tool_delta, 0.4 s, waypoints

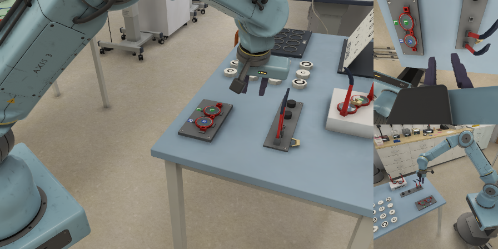R 123 390 680, -3 97 25, 97 9 -22, 28. Base. Camera 534, -2 58 81, 100 4 0

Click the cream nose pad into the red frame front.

R478596487515525479500 B500500500
